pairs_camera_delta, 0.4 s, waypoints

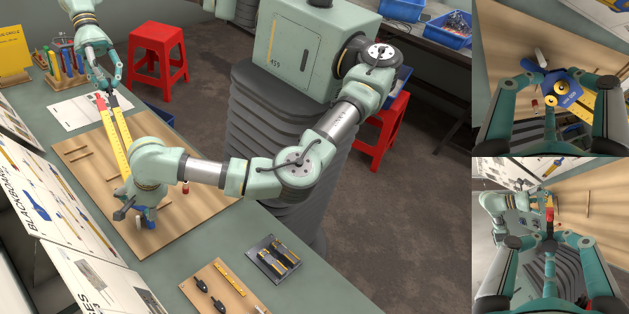R -329 -187 945, 34 94 -3, 8 1 100, 13, tips 0 -15 147, 12 7 146, -13 7 147. L -227 116 916, -26 46 85, -96 -17 -21, 50, tips 0 39 146, 17 -11 145, -34 -21 146. Base. Camera 1586, 10 -74 -67

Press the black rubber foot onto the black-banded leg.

R: position x=+1 y=+3 z=+0 rotation rx=-0.1 ry=+0.4 rz=+0.3 grip=-13 thumb thumb_x=-1 thumb_y=+15 thumb_z=-8 index index_x=-17 index_y=-9 index_z=-10 middle middle_x=+18 middle_y=-14 middle_z=-12 | L: position x=+0 y=-1 z=+0 rotation rx=+0.4 ry=-0.1 rz=+0.2 grip=-14 thumb thumb_x=+0 thumb_y=-14 thumb_z=-3 index index_x=-4 index_y=+2 index_z=-1 middle middle_x=+15 middle_y=+15 middle_z=-6 | base forward=+0 left=+0 turn_left=+0.0
